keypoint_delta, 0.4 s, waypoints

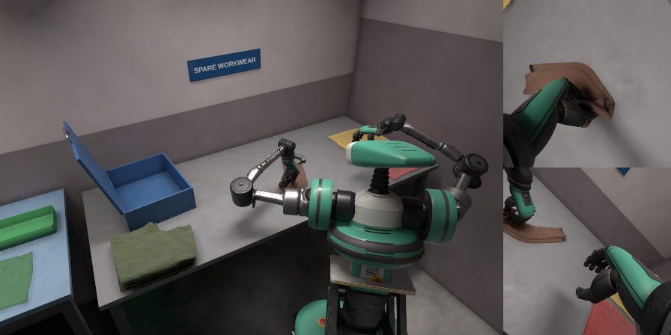R 490 800 1376, -14 98 16, -65 -21 73, 48, tips 15 15 125, 21 79 126, 4 78 126, -13 79 121, -27 81 109. L 135 968 1309, -38 88 -28, -67 -47 -57, 2, tips 15 -35 125, 22 -53 126, 4 -52 126, -13 -47 122, -28 -49 109. Base. Camera 1003, -2 55 84, 100 4 0

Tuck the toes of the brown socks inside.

R500500500497499504503501497t500500500m500500500r500500500l500500500 L495491496490500492555526548t500523498i499475499m500477500r500472500l500468500 B500500500
